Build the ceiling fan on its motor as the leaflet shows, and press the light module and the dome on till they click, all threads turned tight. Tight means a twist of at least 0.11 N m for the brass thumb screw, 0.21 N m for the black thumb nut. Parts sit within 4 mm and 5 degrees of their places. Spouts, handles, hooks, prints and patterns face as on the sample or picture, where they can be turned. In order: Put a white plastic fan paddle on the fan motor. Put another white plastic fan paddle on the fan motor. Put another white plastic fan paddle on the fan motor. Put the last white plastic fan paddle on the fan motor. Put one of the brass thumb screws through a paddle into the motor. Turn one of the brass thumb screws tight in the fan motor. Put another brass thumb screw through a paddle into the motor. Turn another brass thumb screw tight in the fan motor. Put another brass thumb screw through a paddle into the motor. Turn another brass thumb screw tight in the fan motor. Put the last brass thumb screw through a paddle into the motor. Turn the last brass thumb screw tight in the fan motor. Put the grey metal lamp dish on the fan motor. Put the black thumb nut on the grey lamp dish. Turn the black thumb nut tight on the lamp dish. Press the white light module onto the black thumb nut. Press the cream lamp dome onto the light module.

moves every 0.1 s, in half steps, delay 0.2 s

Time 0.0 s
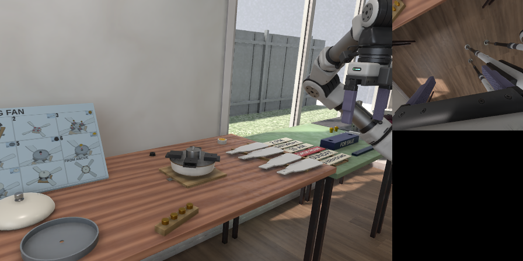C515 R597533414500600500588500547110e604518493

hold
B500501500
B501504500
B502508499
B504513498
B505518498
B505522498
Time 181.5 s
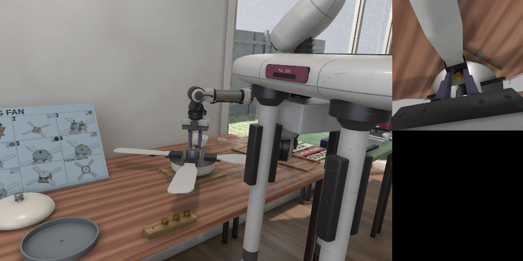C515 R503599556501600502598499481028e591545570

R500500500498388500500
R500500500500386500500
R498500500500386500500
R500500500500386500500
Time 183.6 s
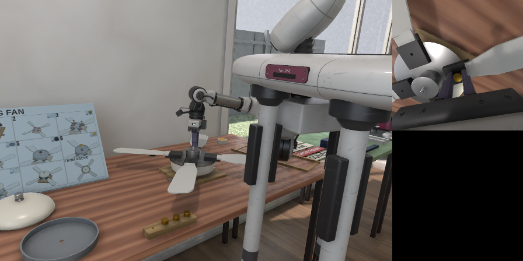C515 R502599556499600500522500598020e589560574

R500500500500564500500
R500500500500568500500
R500500500500554500500
R500500498500532500500
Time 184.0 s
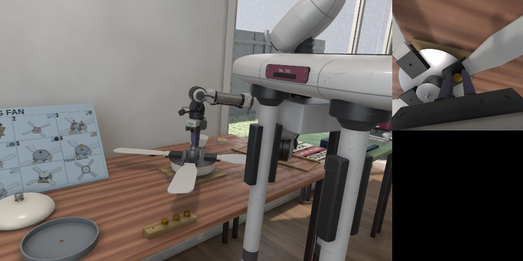C515 R502599556499600501549500587020e591553572

R500500498
hold
hold
R500500498500512500500
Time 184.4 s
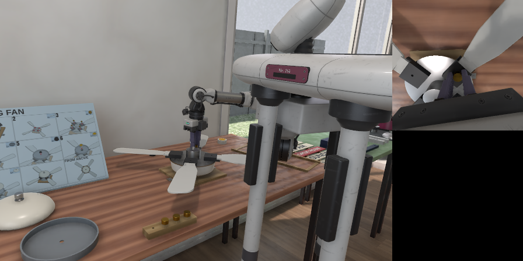C515 R503599556499600501565500576020e591551572

R500500498500522500500
R500500498500518500500
hold
hold
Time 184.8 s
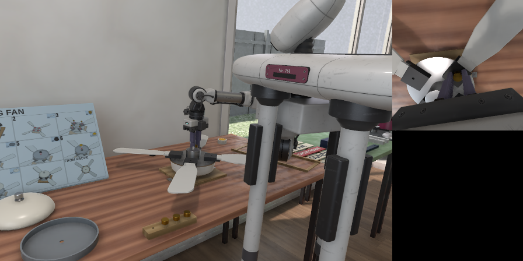C515 R503599556499600502571499570020e591550571

R498500498498512500500
R498500498498522500500
R498500498500518500500
hold
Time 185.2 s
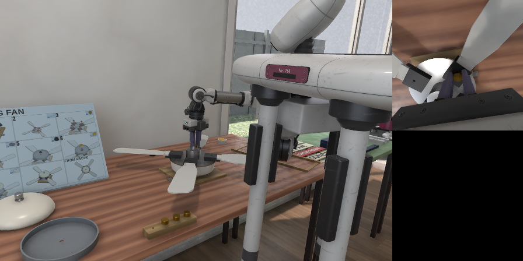C515 R503599556499600501576500565020e591549571

hold
R498500498500514502500
R498500498500524502500
R500500498500518500500
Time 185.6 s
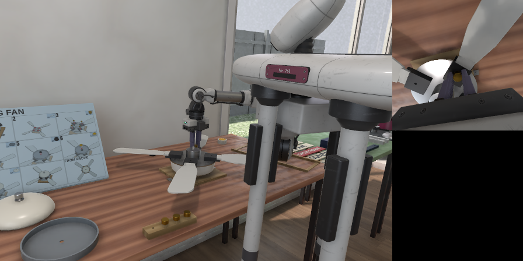C515 R503599556500600502580499560020e591548571

hold
hold
R498500498498512500500
R498500498498522500500
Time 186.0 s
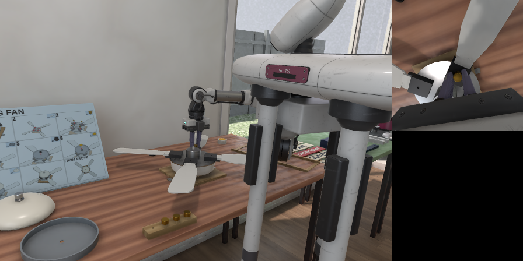C515 R503599556500600502586499551020e591547571

R498500498500518500500
hold
hold
R498500498498512502500
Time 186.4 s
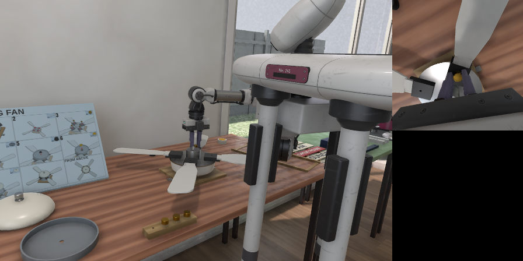C515 R503599556500600502591499542020e591546570

R498500498500522502500e504488496
R498500498500518500500
hold
hold
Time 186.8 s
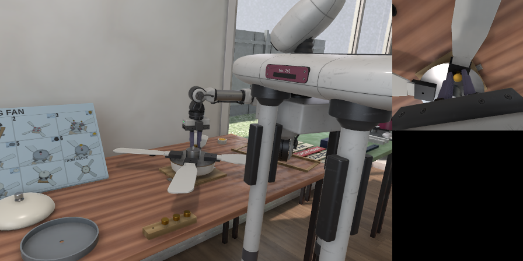C515 R503599556500600502595499533020e591544570

R498500498500514502500
R498500498500524502500
R498500498500518500500
hold
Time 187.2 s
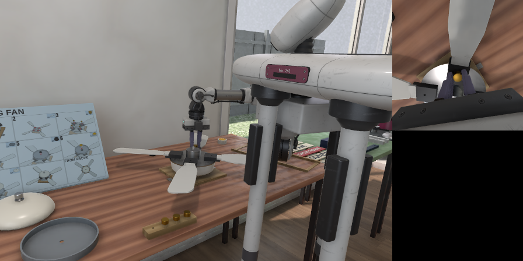C515 R503599556500600502597500526020e591544570

hold
R498500498498512502500
R498500498498522502500
R498500498500518500500
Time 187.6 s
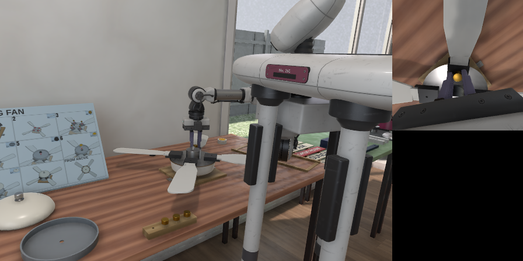C515 R503599556500600502598499520020e591543569

hold
hold
R500500500500500500500
hold
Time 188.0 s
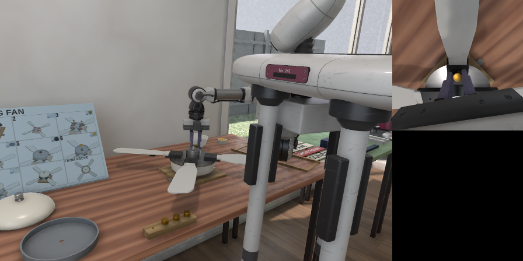C515 R503599556500600502599500510020e591542569

hold
hold
R500500500500500500510
R500500500500500500508
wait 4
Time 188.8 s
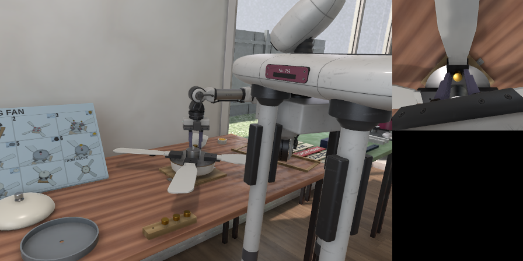C515 R503599556500600502599500510029e592542569

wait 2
R498500500500462500500
R496500498500424500500
R496500498500408502500
R500500500500408500500
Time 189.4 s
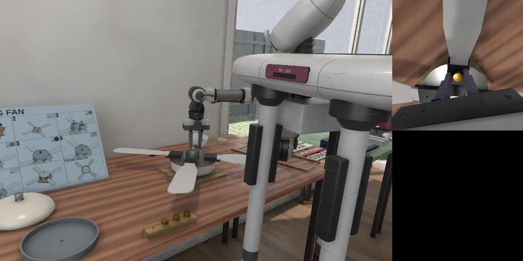C515 R503599556500600502596500528028e591543569

R500500500500406500500
R500500500500406500500
R500502500500406500500
R500500500500414500500
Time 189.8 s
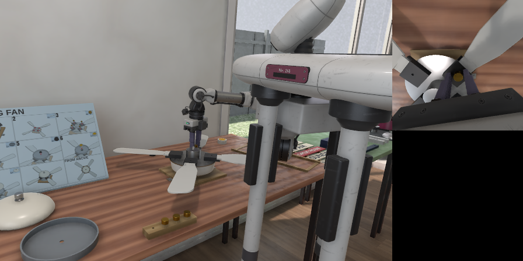C515 R502599556498600501556500583028e591551572

R500500500500446500500
R500500500500480500500
hold
hold
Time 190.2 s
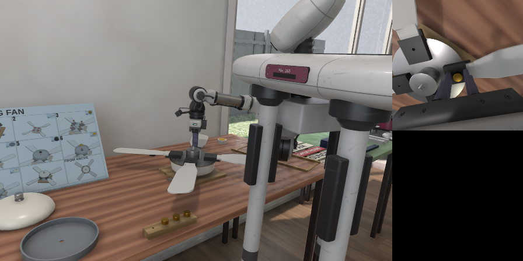C515 R502599556498600500510500600028e590557573

R500500500500502500484
R500500500500510500500
R500500500500550500500
R500500500500596498500
R500500500500618498500
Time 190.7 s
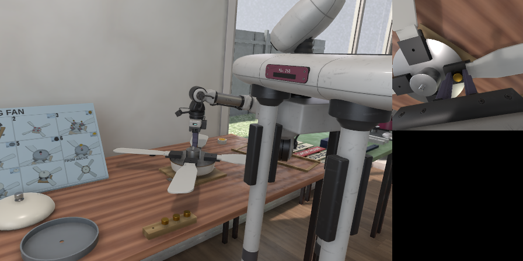C515 R502599556498600500516500599021e590557573

R500500500500480500500
hold
hold
hold
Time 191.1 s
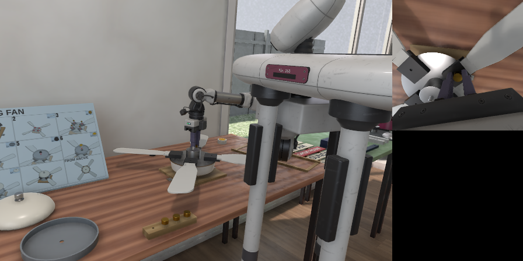C515 R502599556499600501543500590020e590552572

hold
R500500500500532500490
R500500500500564500500
R500500500500568500500
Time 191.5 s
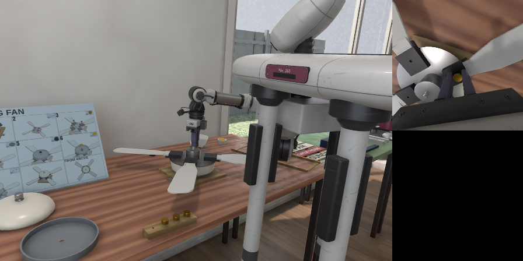C515 R502599556499600501538500593020e590554573

R500500498500554500500
R500500498500530502500
hold
R500500498498502500500
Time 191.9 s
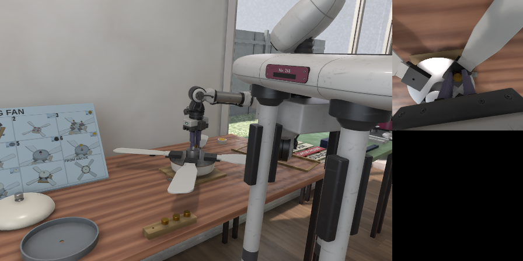C515 R503599556499600502574500567020e591550571

R500500498498502500500
hold
hold
R500500498500512500500
R500500498500522500500
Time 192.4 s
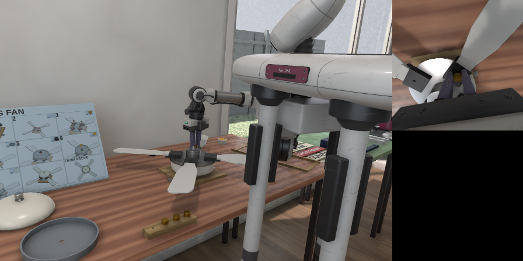C515 R503599556499600501575500567020e591550571

R498500498500518500500
hold
hold
R498500498498514500500
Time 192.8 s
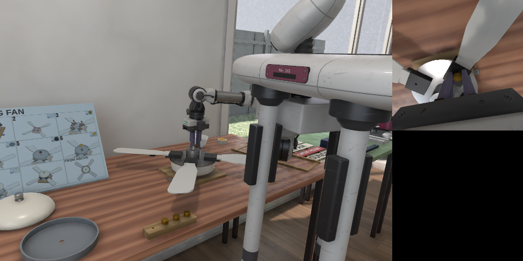C515 R503599556499600502581500559020e591549571

R498500498498524500500
R498500498500518502500
hold
hold
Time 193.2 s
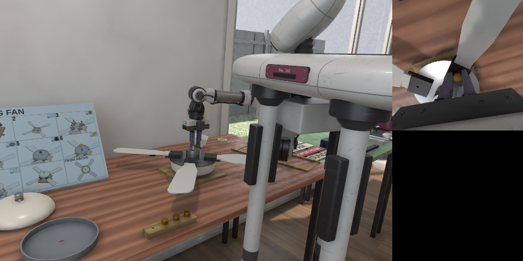C515 R503599556500600501586500551020e591548571

R498500498498512500500
R498500498498522500500
R498500498500518500500
hold
